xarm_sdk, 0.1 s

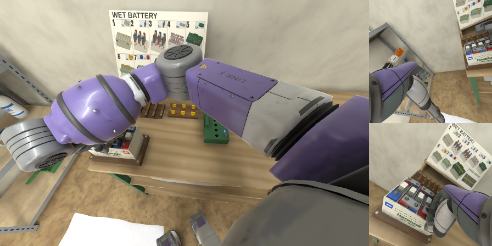R 418 89 978, 0 0 -100, 81 -59 0, 6, tips 18 32 106, 18 61 108, 7 45 63, -10 43 56. L 331 398 1095, 0 0 -100, -100 0 0, 96, tips 15 12 123, 21 -106 124, 4 -106 125, -13 -107 122. Base. Head -27 53. Camera 121 -34 1371, 53 -28 -80, -46 -89 0
right.set_servo_cartesian([418.3, 88.7, 978.4, -179.9, 0.1, 53.9])
right.set_gripper_position(52)
right.move_thumb(17.6, 31.8, 106.5)
right.move_index(18.3, 60.6, 108.2)
right.move_middle(6.6, 44.6, 63.2)
right.move_ring(-9.9, 42.8, 55.6)
left.set_servo_cartesian([330.9, 398.3, 1095.3, -179.9, -0.1, -90.0])
left.set_gripper_position(850)
left.move_thumb(15.1, 12.0, 123.1)
left.move_index(21.1, -105.7, 124.2)
left.move_middle(4.0, -106.2, 125.3)
left.move_ring(-12.5, -106.9, 121.5)
base.move(0.0, 0.0, 0.0)
head.move(-27.5, 53.4)

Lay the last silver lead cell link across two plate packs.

right.set_servo_cartesian([418.3, 88.8, 978.7, -179.9, 0.0, 54.0])
right.set_gripper_position(42)
right.move_middle(6.7, 44.6, 63.1)
right.move_ring(-9.9, 42.4, 56.0)
left.set_servo_cartesian([330.9, 398.2, 1095.3, -179.9, -0.1, -90.0])
head.move(-27.4, 53.3)
